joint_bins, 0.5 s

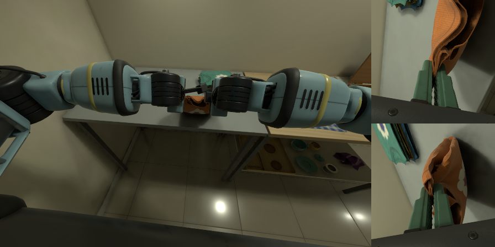R joints 123 27 -92 110 42 -79 -3, 607 -58 954, 76 8 -64, -64 0 -76, 5. L joints 123 27 -93 110 42 -78 -3, 611 62 954, 76 -8 -64, -64 -1 -76, 5. Torso joints 357. Base. Head 6 49. Camera 209 8 1255, 66 7 -75, 10 -99 0

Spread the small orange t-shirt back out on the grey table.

140 109 148 54 200 132 63 10 140 108 147 54 201 131 63 8 128 128 128 128 128 128
